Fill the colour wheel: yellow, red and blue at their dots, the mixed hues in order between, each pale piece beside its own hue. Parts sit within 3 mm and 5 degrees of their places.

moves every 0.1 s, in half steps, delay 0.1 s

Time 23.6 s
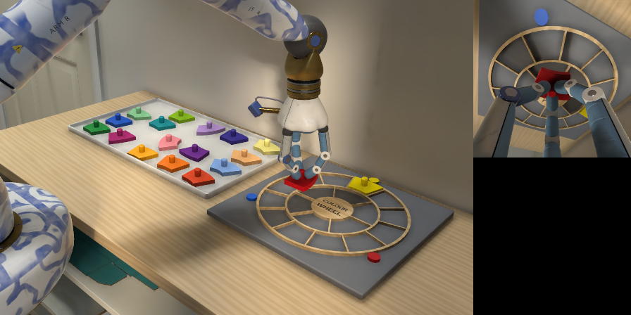C526 R533616471505600496580498560009t500489646i510506646m488507646e459520448

R574500389497568496500t500509496i489494494m511493494
R569500396497564496500m512493494
R563504408497558496500i488494493
R544520437496540498500i489494494
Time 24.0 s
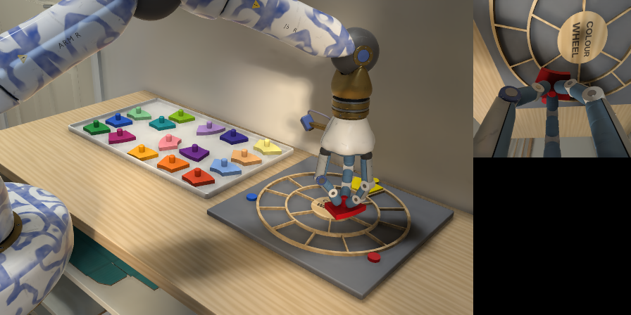C526 R549616448503600492599498514009t500489646i510506646m488507646e469528441

R525534463498522499500
R510532485498510499500t500508496i490495495m510494494
R502522496t500507497i491495496m509494495
R500512500
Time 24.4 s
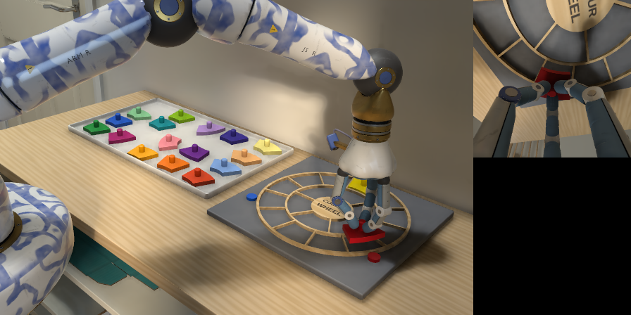C526 R554622441502600490600498499009t500489646i510506646m489507646e475536438

R502504501501500498500i491496495m508495495
Rt500506497i492496496m507495496
Rt500505497i493497496m506496496
Rt500505498i494497497m506496497
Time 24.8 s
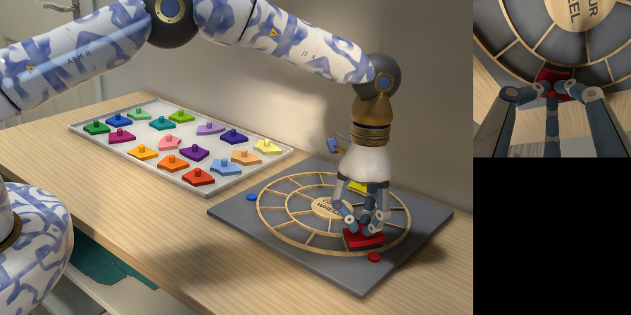C526 R554623441503600491600497499009t500488646i510506646m488507646e475537438

R502500501502502501500i495497497m506497497
R506500501504504502500t500506497i493496496m508496496
R506506501
R504512502502502501500m507495496
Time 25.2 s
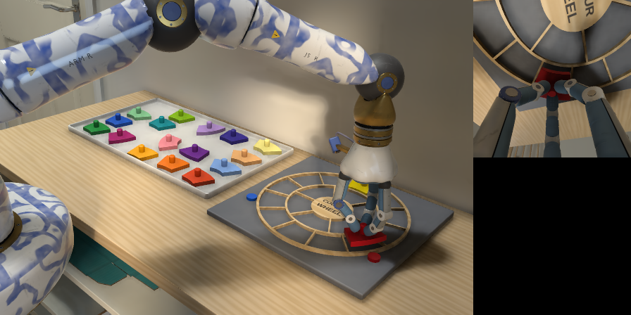C526 R555623441502600492600498497009t500488646i510506646m488507646e476538437

R500512504
R499510506504500502500t500504498i495497497m506496497
R499508502510500503500t500502499i498499499m502499499
R502508496513500504500t500499500i501500500m500501500
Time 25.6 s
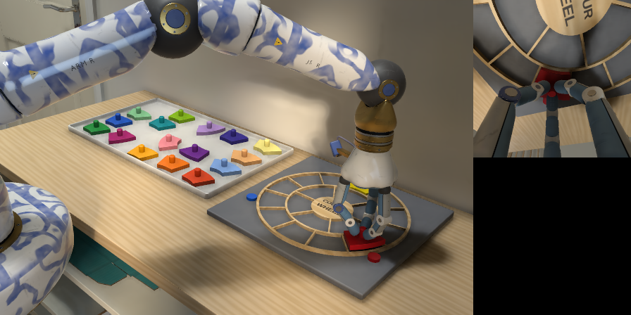C526 R555626442501600494600499496010t500488646i511506646m488507646e477540437

R500506496512500503500t500499500i501501500m499501500
R501504498508500502500t500498500i502501500m498501500
R500502500t500498500i502501500m498501500
Rt500497500i503502500m497502500
